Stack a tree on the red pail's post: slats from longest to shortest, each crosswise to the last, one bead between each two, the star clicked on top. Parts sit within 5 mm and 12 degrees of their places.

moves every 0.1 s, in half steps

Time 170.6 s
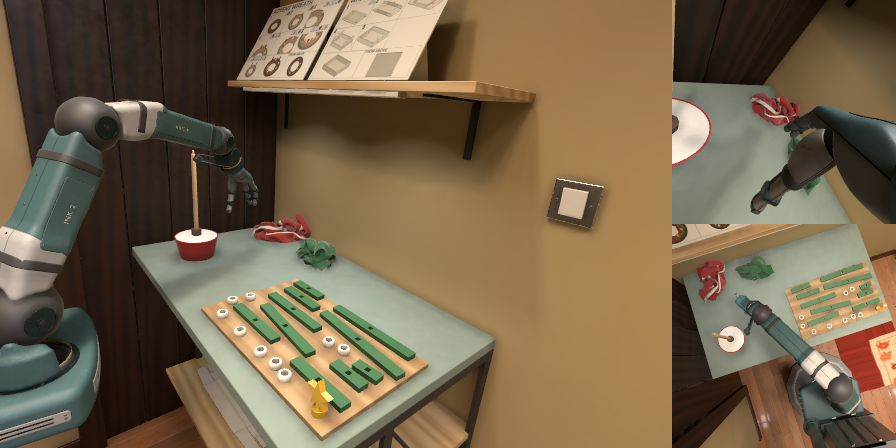C518 R430582532500600500541500591096t515488623i521606624m504606625e387519423

hold
Rm500498500
Ri498500500m500481499
Ri496500500m500456485
Ri495500500m501444462
Ri496500500m502457456
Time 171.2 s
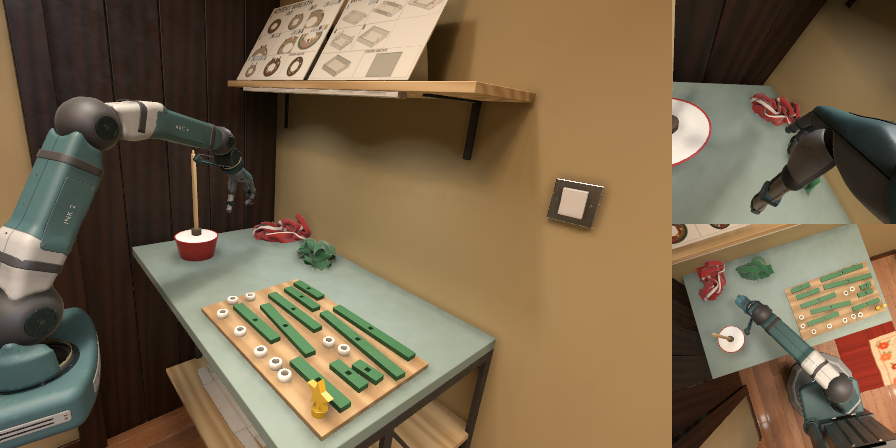C518 R430582532500600500541500591077t515488623i517605624m505554601e387519423

Rm502480467
hold
Rm501498493
Rm500500495
R500498500
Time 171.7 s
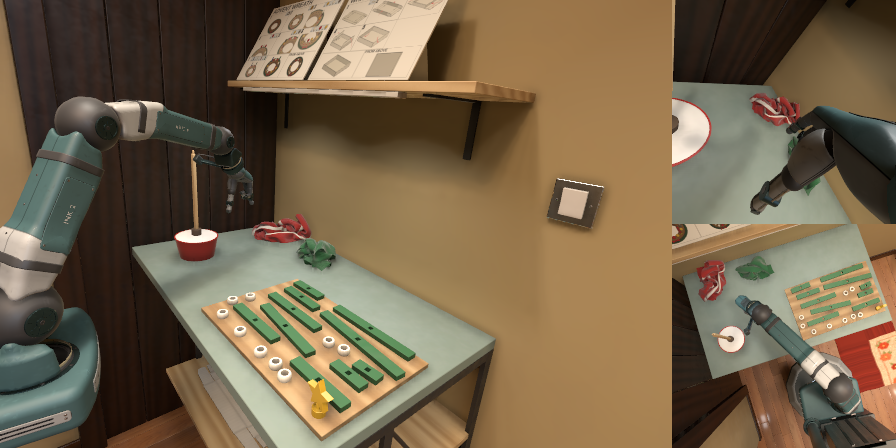C518 R430582532500600500541500591072t515488623i516605624m506543575e387519423

R500490500e500490500
R500480500e500480500
R500470500e500470500
R500464500e500464500
R500456500e500458500
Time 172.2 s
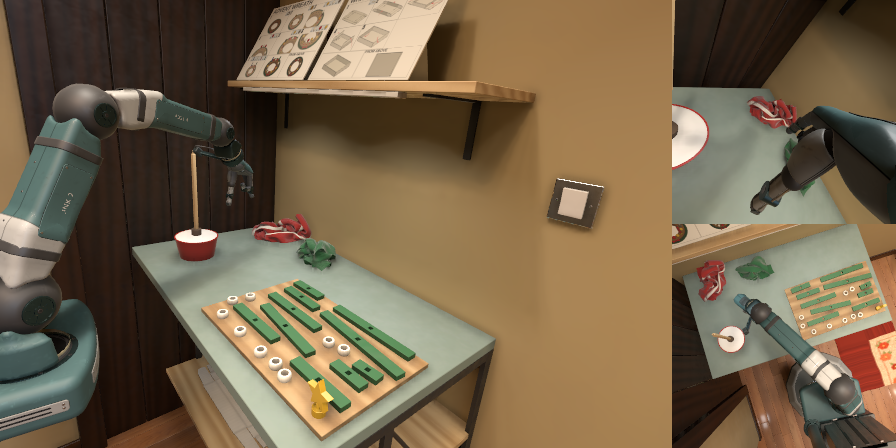C518 R430575532500600500541500591072t515488623i516605624m506544574e386514423

R501448498e501456498
R501448498e501456498
R500450500e500456500
R500456500e500456500
R500458500e500456500
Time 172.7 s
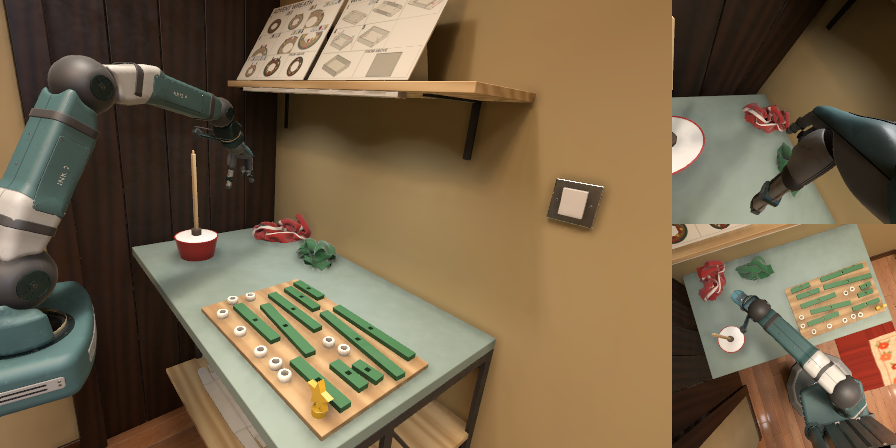C518 R430562532500600500541500591072t515488623i516605624m506544574e386502423

R500456500e500456500
R500456500e500456500
R500456500e500456500
R500458500e500456500
R500456500e500456500
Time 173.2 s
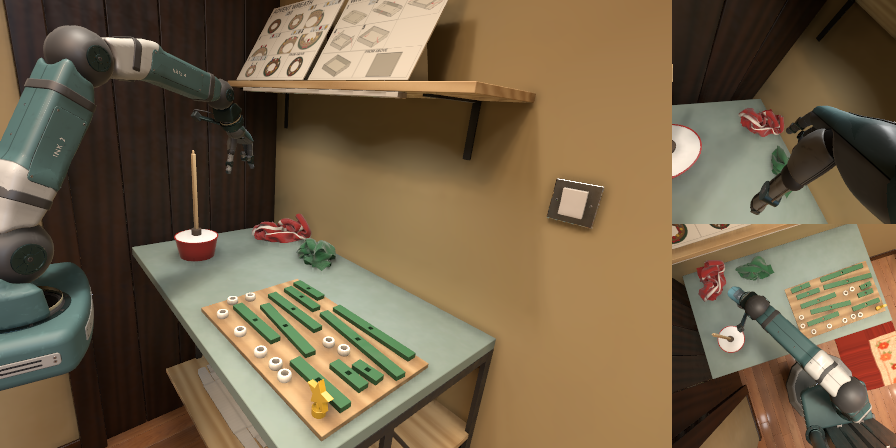C518 R430551532500600500541500591072t515488623i516605624m506544574e386491423

R501458498e500456500
R501454498e500456500
R500456500e500456500
R500454500e500456500
R500458500e500456500
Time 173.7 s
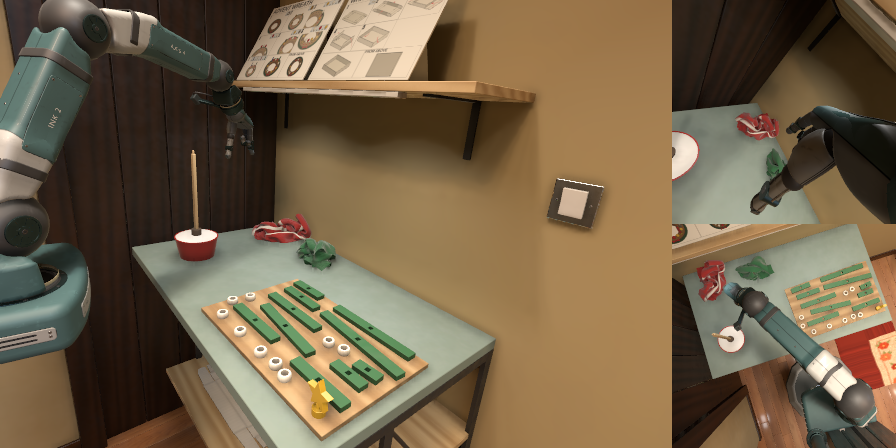C518 R430540532500600500541500591072t515488623i516605624m506544574e386480423

R500458500e500456500
R500458500e500456500
R500456500e500456500
R500454500e500456500
R501454498e500456500
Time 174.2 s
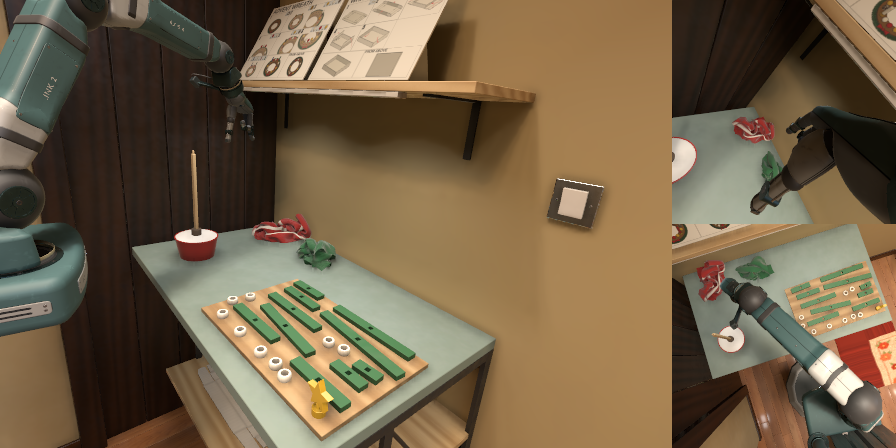C518 R430528532500600500541500591072t515488623i516605624m506544574e386468423

R501456498e500456500
R500458500e500456500
R500458500e500456500
R500460500e500456500
R500464500e500456500
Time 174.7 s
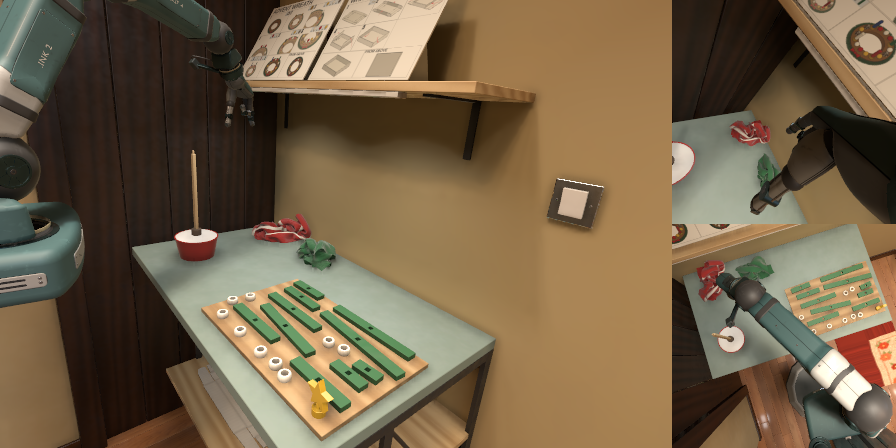C518 R430518532500600500541500591072t515488623i516605624m506544574e386457423

R500474500e501464503
R500486500e500478500
R500494500
hold
hold
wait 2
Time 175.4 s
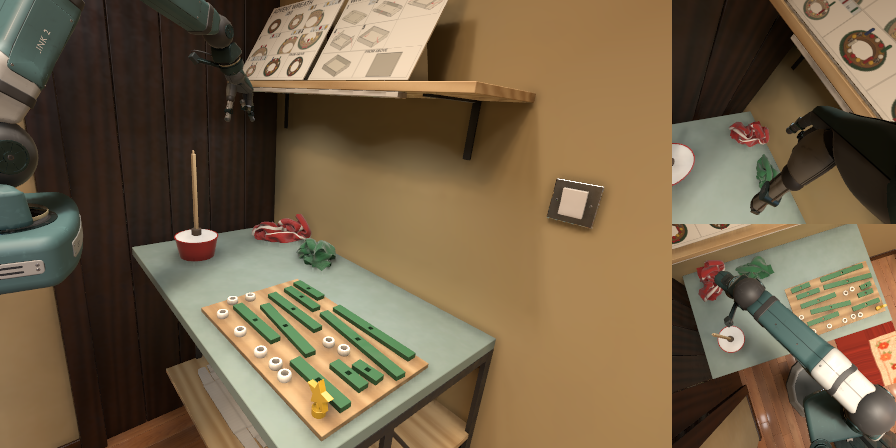C518 R430515532500600500541500591072t515488623i516605624m506544574e387452423

R499502497504512508500t500508501i500487501
R496506492507524515500t500512501i500483501
R495510490511532521500t500514501i500485501
R493512489515536523500t500513500i500487500
R492514488519538524500t500513500i500487500
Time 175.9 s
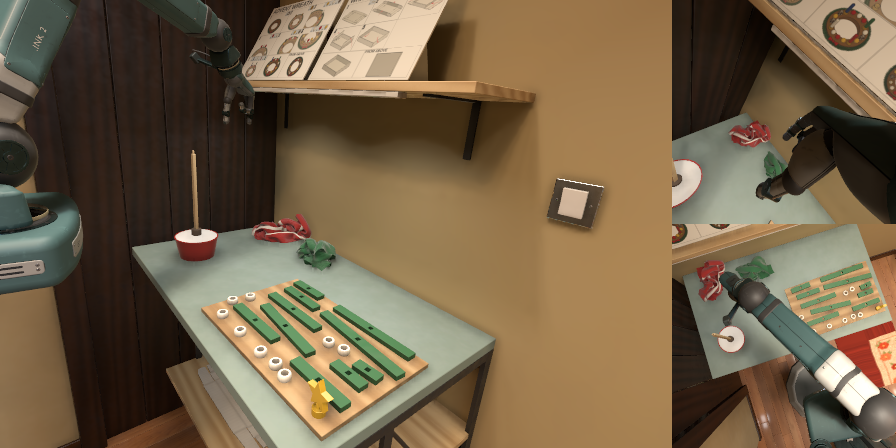C518 R429517530488599509558500581048t515502624i516587625m506544574e386451421

R492516486521538525500t500513500
R490516486523538524500t500511500
R490516486526536522500t500504500i500496500
R488516485528534521500t501513499i501485498m500500498
R489520483530532522500t500502500i500497500m500499500
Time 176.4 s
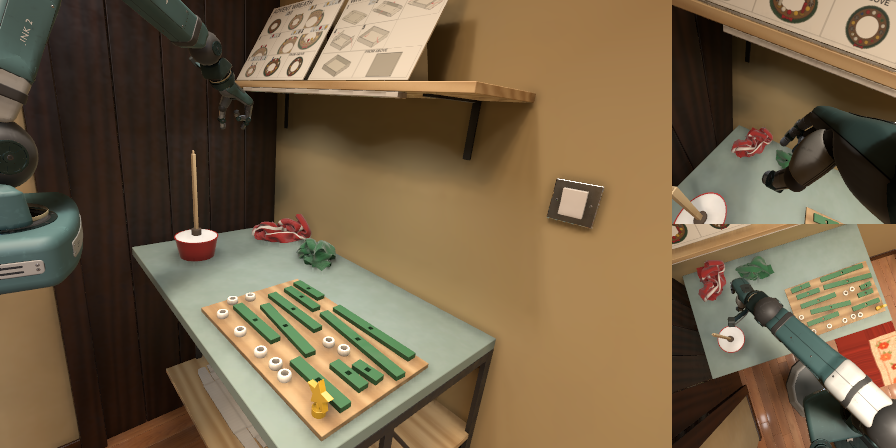C518 R426521528475590536581500558027t515517624i516573625m506544574e383448414

R487522482533530521500t501516497i501486497m500500498
R487522482534526519500t499496500i499508501m500500501
R488518485530520516500
R491514490524514511500
R496508494512508507500
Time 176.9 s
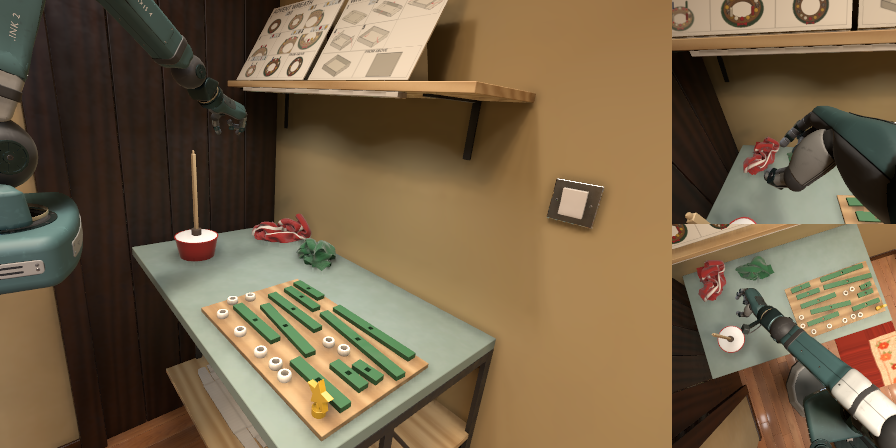C518 R423525525473572563592500540026t515518624i515575625m506544574e380446409

R499504497
hold
R500500500500500500500
B499500499
B494500489
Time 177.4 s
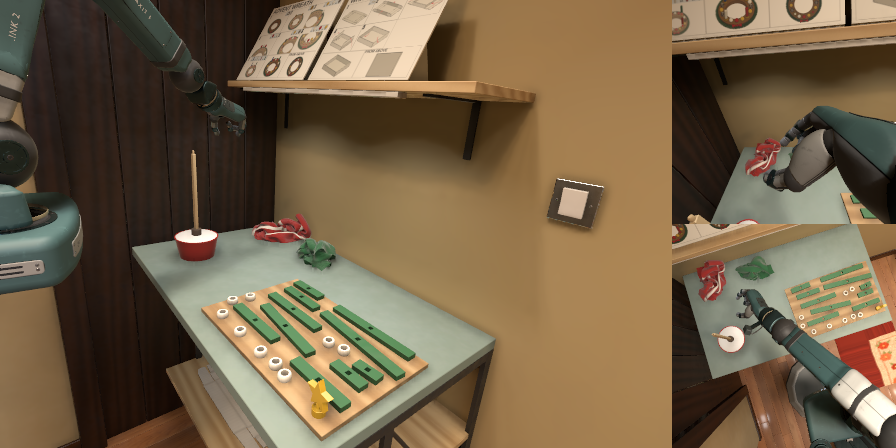C518 R423526525473571565592500538028t515517624i515576625m506544574e380446408

B484500472
B473501453
R498496495 B466502442
R500498496 B465502440
B470501449
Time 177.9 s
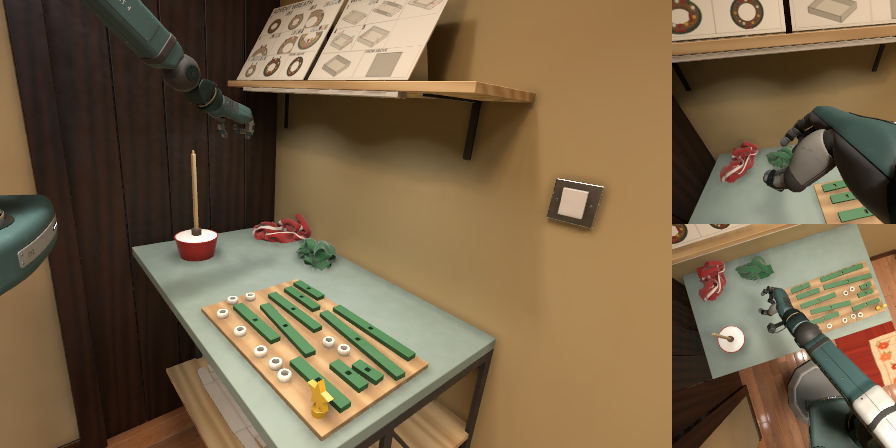C518 R434525505485571569598500522028t515517624i515576625m506544574e373446399

B480501465
R501500503 B491500484
R501502503
hold
R499500502
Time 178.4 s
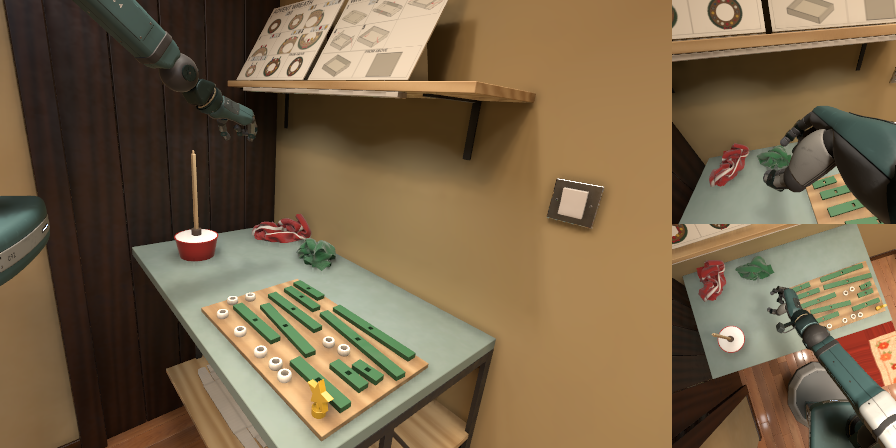C518 R436526500487571569598500517028t515517624i515576625m506544574e369446395

hold
hold
hold
R489530507500498500500
R476564512500494500500
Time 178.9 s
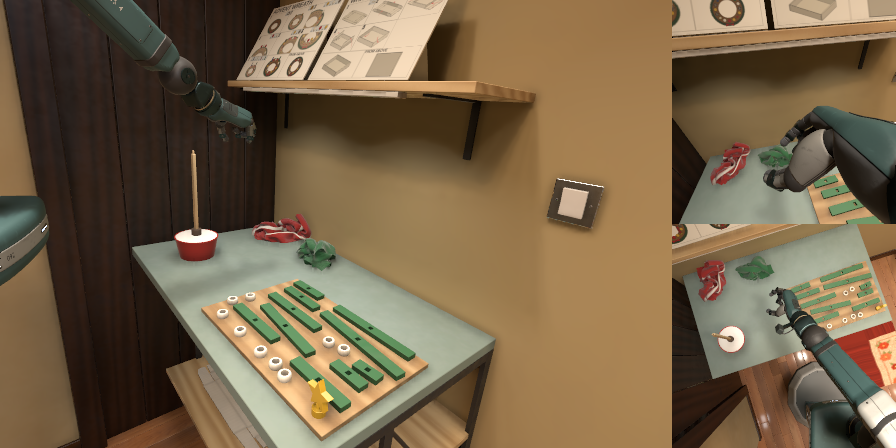C518 R434529501487571569598500519028t515517624i515576625m506544574e370446396

R465598519500492500500
R460614521500492500500
R456620522500490500500
R456622522500490500500
R455624524500490500500
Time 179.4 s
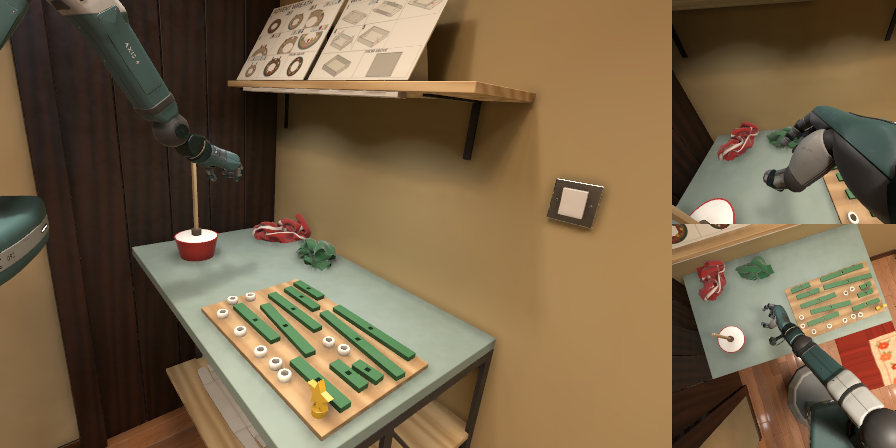C518 R424559506481571568596500527028t515517624i515576625m506544574e377453412

R455624524502490501500
R453622523502490501500
R455620524500490500500
R456622522500490500500
R456622522500490500500
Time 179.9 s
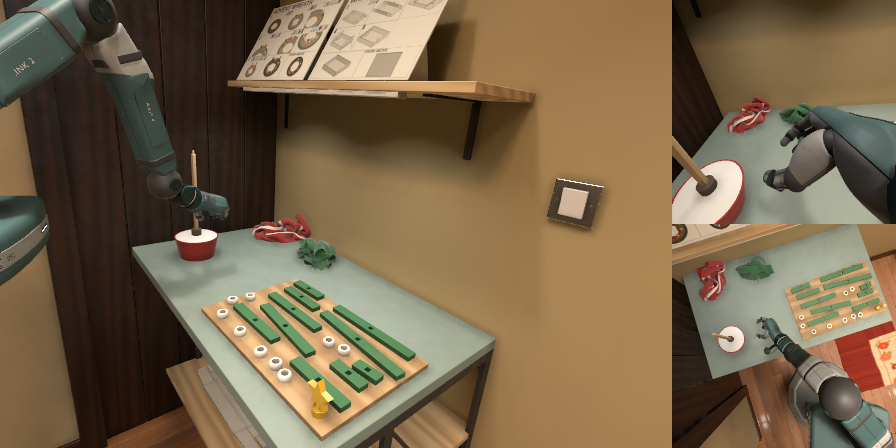C518 R412590512475571566594500535028t515517624i515576625m506544574e384471434

R456622522502490501500
R456614522502490501500
R464596516500492500500
R474570512500494500500
R487536506
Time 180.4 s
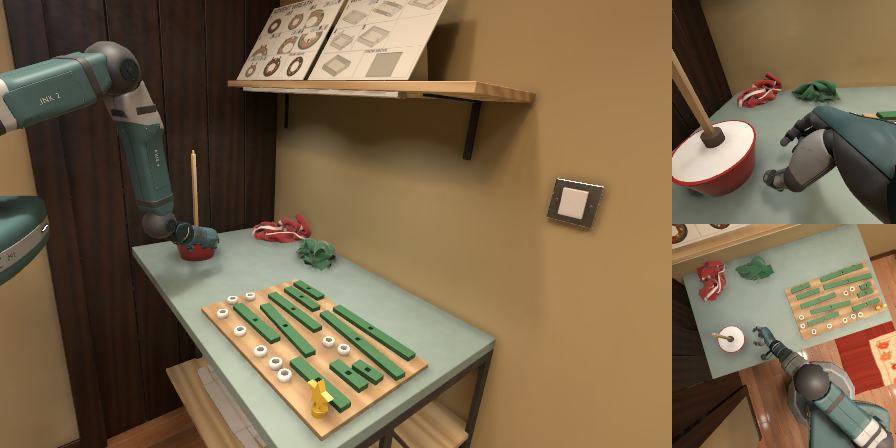C518 R403614517471571564591500541028t515517624i515576625m506544574e386493449

R496512500
hold
hold
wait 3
R484506515500496500500
R467514531500492500500
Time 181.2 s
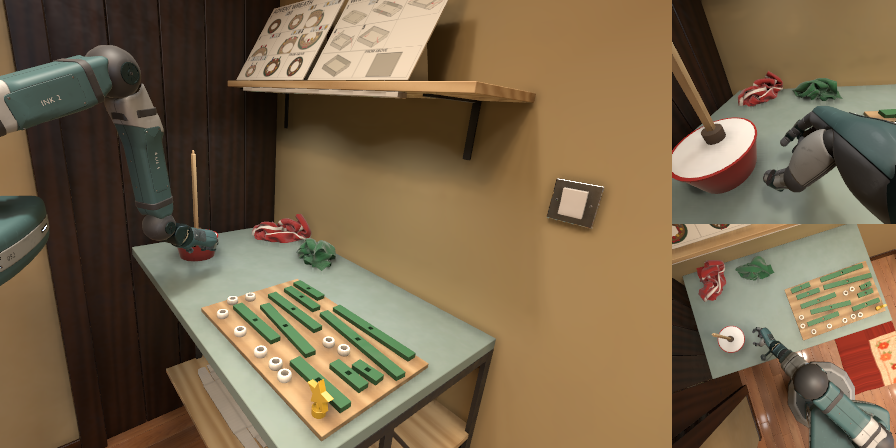C518 R402615517470571564591500542028t515517624i515576625m506544574e385495450

R461516535500490500500
R466512528500492500500
R475506521500494500500
R479502516500496500500
R478500509500496500500
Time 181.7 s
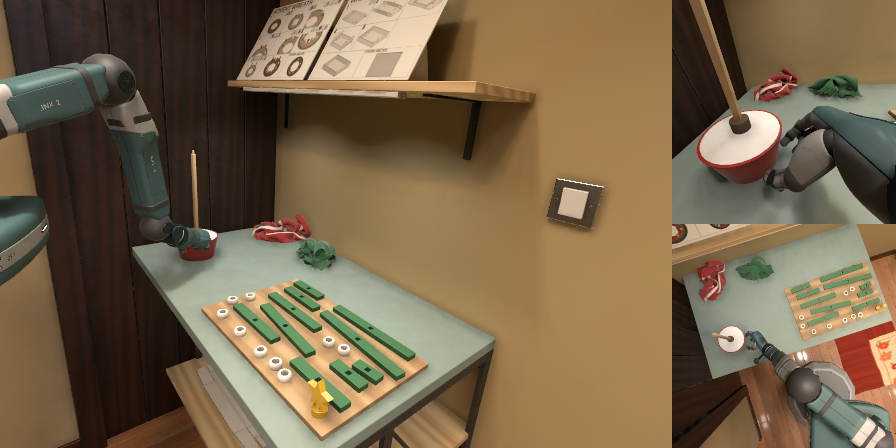C518 R395618524466571562588500548028t515517624i515577625m506544574e381498453

R475500504500496500500
R473502505500494500500
R468502505i502494500
R463502508500494500500i503491500
R460502509500492500500i504488500
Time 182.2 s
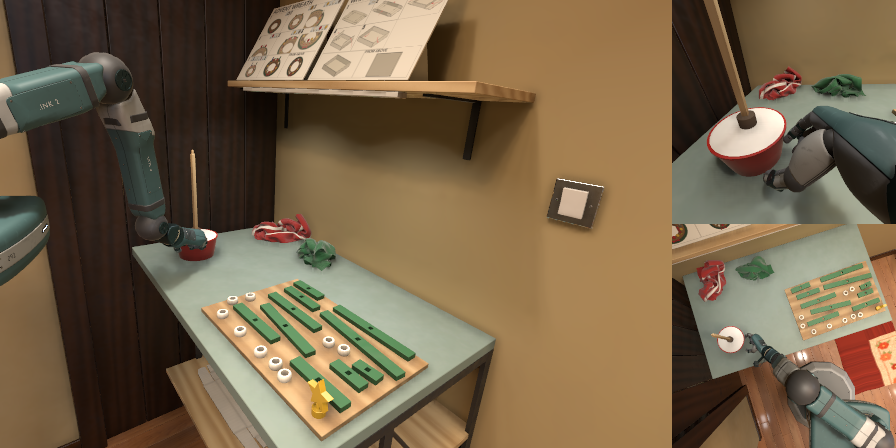C518 R391618524465571561587500550033t515517624i512585625m506544574e379498453

R458502510500492500500i504485500
R462500511i504487500
hold
Ri503495500
Ri502498500
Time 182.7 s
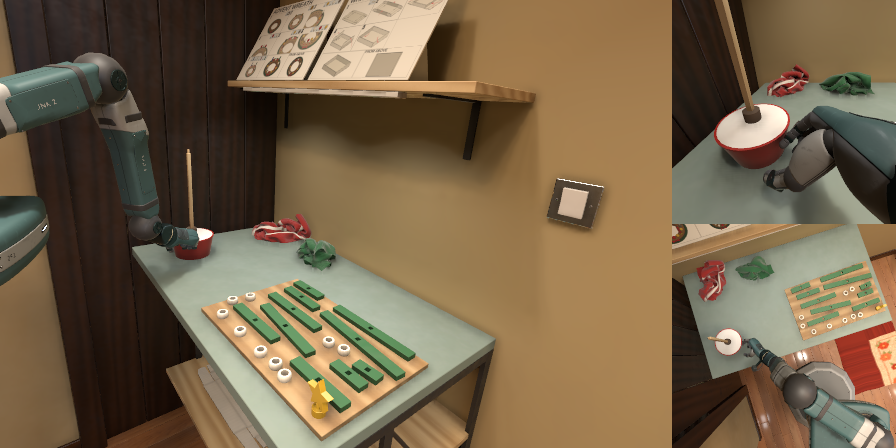C518 R385618524462571559585501553025t515517624i516571625m506543574e376498454

Ri502500500
Ri501502500
R498494499i501503500
R506482483503502499500i501504500
R514472467503504499500i501505500
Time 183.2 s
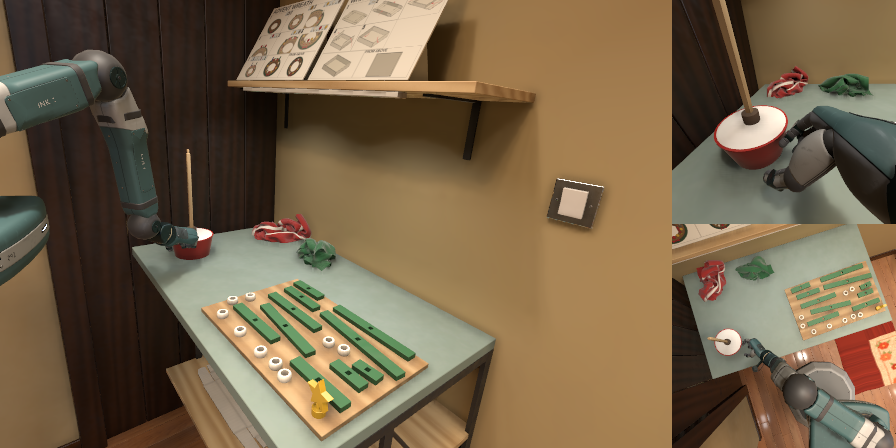C518 R385616522463571560585500552026t515517624i517573625m506544574e376497454

R520472458500506500500i499504500
R517478466
R510488480i498501500
R503496493500502500500
hold
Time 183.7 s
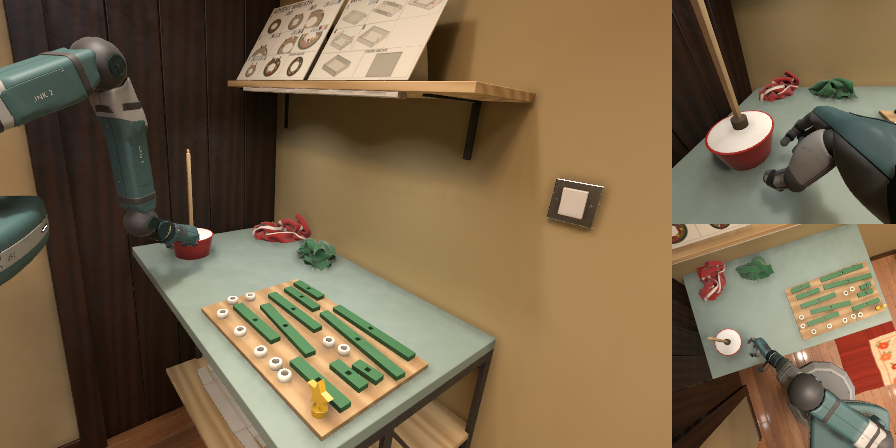C518 R388613516465571561587500550028t515517624i515576625m506544574e378491451

R500500500500500500500
hold
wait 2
R527498480494504498500t500501500
R558496460488506493500t501510499i501491499m500500499
R586494440483508489500t500503500i500497500m500500501
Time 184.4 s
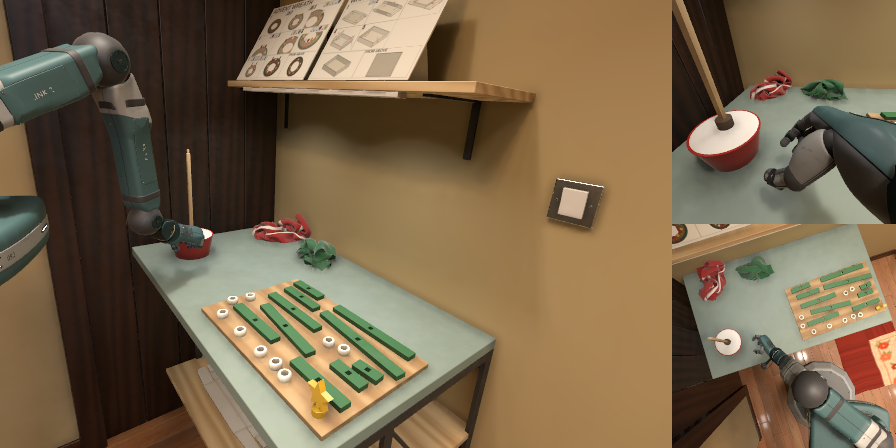C518 R396612511469575558588500547022t515521624i516572625m506544574e381489449

R600494431479510488500t501513498i501488498m500500499
R607494425476510489500t500499501i500501501m500500501
R610494422474510488500t500497501i500503501
R614494423476508489500i499506501
R614494423476508489500
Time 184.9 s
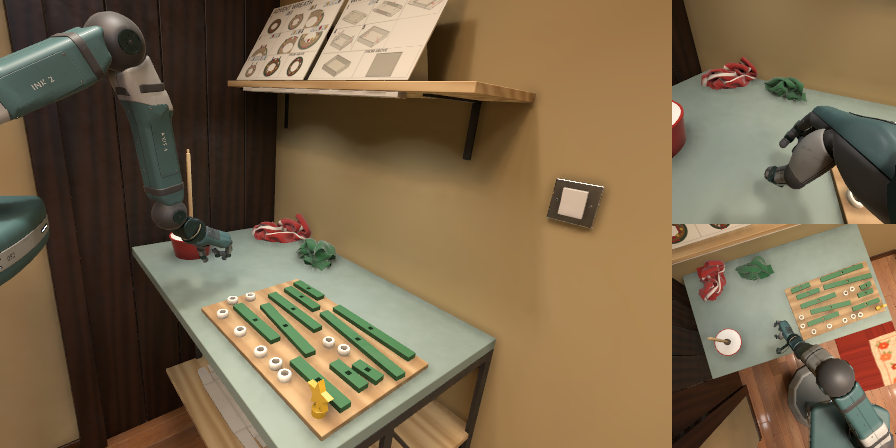C518 R423611492481588544592500540022t515521625i515573625m506543574e394482437

R614494423474506488500t500499500
R615494421474502488500
R615494421474500488500
R613496420476500491500
R614494423476498489500
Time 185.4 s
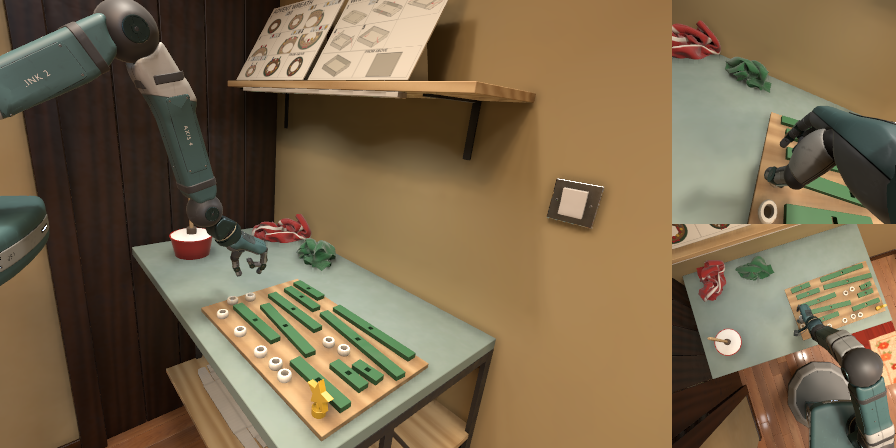C518 R451611472490597524592500539023t515521624i515573625m506543575e406479425

R613494420474494488500
R613494420474492488500
R613496420476492489500
R613496420477490487500
R613496420477488487500
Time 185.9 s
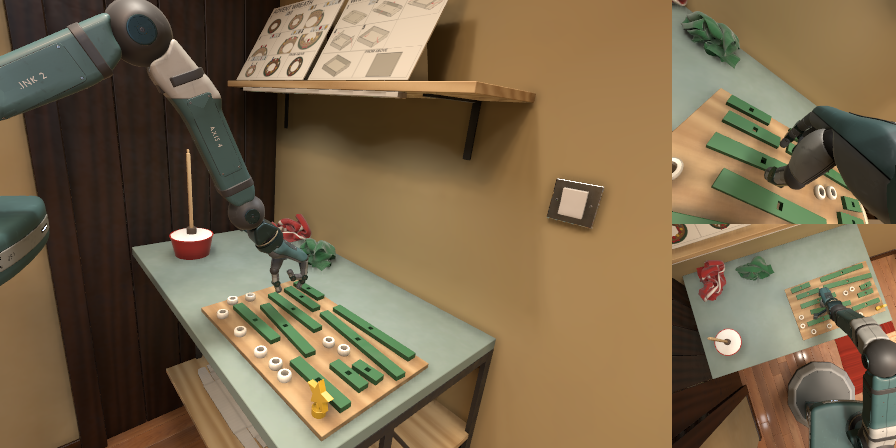C518 R480609452499600503589500546023t515521624i515573625m506543575e417481413

R610496422477486487500
R610496422478486485500
R608496421478486485500
R605496424480486486500
R586496436483488487500
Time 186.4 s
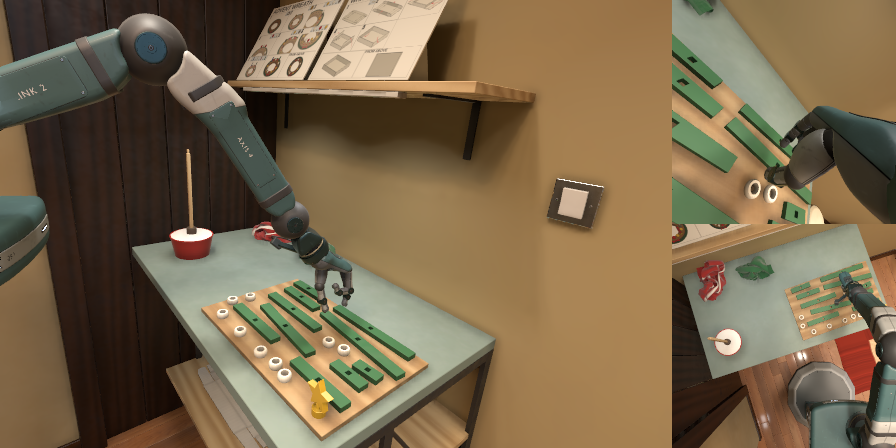C518 R507609433511598484583501556023t515521624i515573625m506543575e426488403

R562498453487490489500
R534498472
R512500490
R501500496500500500500
hold
hold
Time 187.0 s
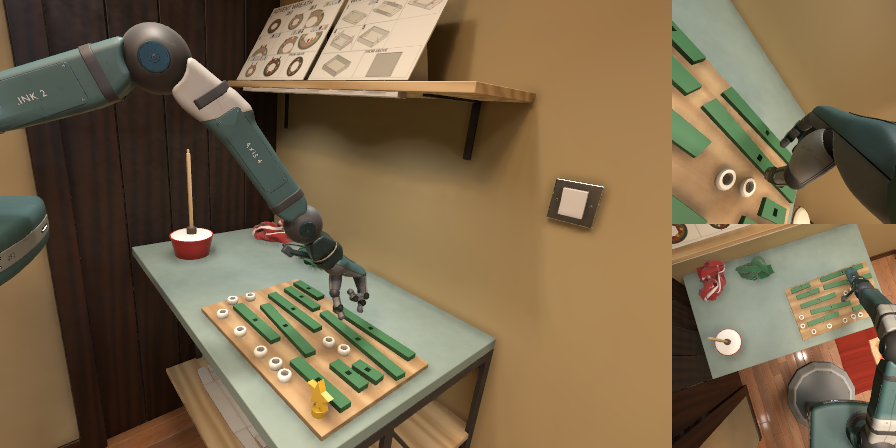C518 R514608428515597480581500559023t515521624i515573625m506543575e429491400

hold
hold
R515526501
R526552499500502500500
R530566499
R524558498
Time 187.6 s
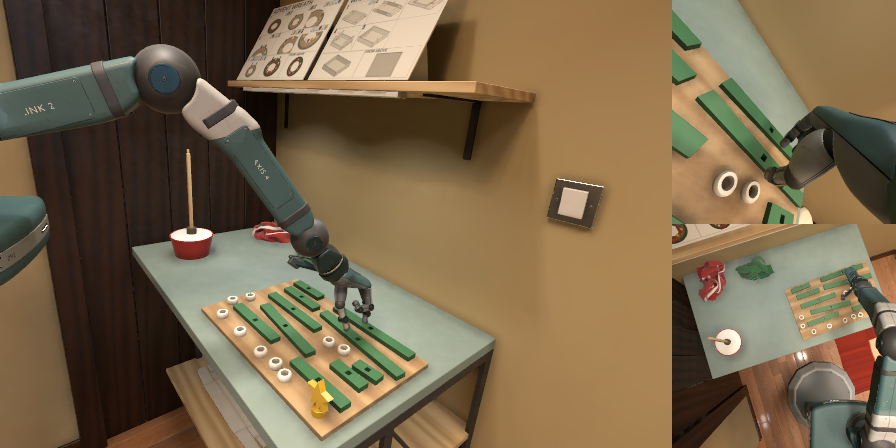C518 R518617427514597480581501558023t515521624i515573625m506543575e432499401

R513552500
R504544501
R500528500
hold
hold
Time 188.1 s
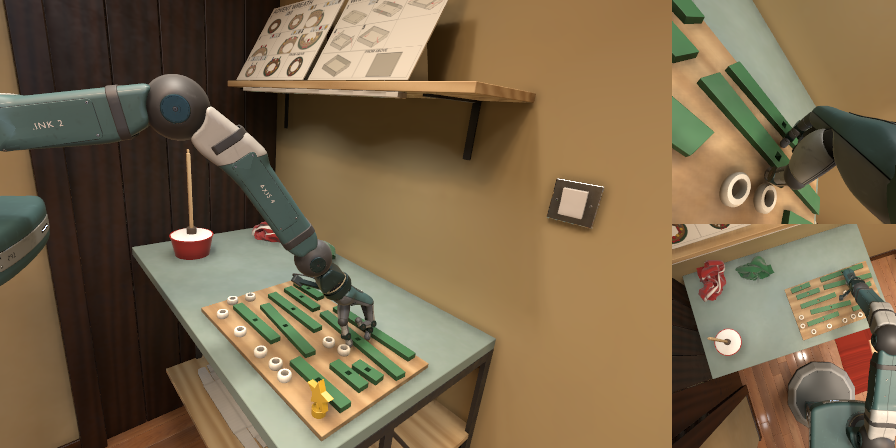C518 R519626427514597479581500558023t515521624i515573625m506543575e435507401

hold
Rt500505500i500496500
hold
Rt500505500i500496500
Rt500505500i500496500
Rt500504500i500496500
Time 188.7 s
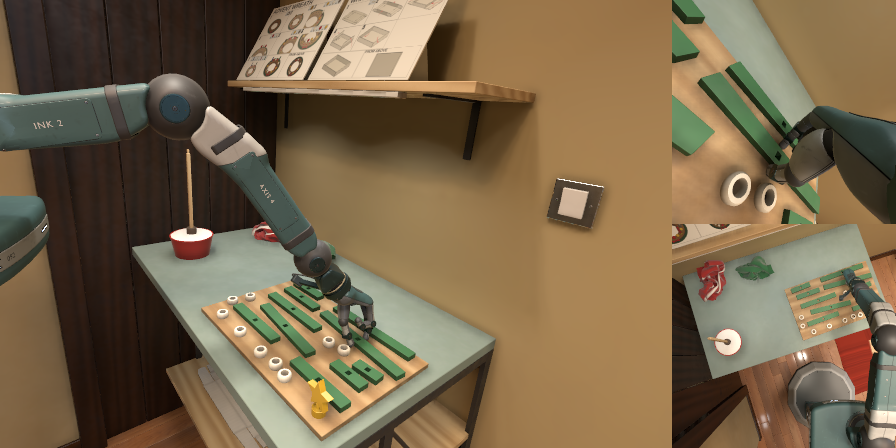C518 R519625427514597479581500558016t515525625i515569625m506543574e435507401

Rt500505500i500496500
Rt500505500i500496500
Rt500501500i499500500
Rt501505499i501496499m500500499
Rt501509497i501492497m500500497
R499496502t501512497i502488497
R492472510504502501500t501511497m500500497
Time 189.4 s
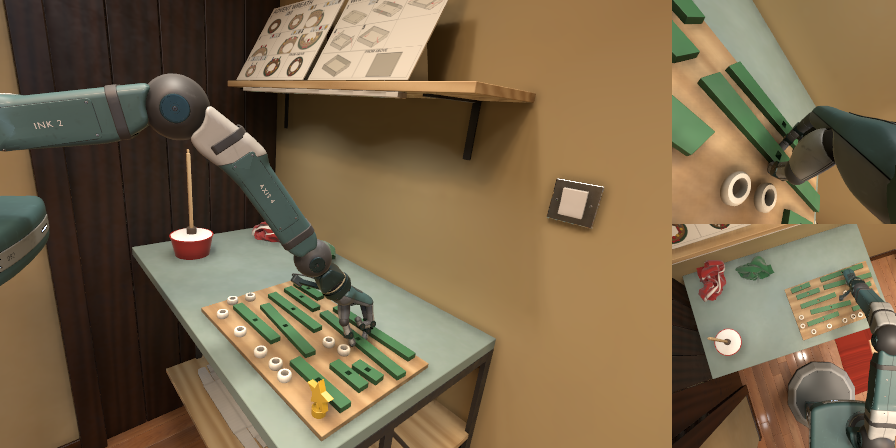C518 R519625427514597479581500558010t515529624i515566625m506544572e435507401

R479448522507504505500t501511497m500500497
R454448545512508509500t501510497i501490497m500500497
R433462565517512511500t501509498i501492498m500500497
R423472576521514512500t501507498i501493498m500500497
R420474577520516514500t501509498i501492498m500500497
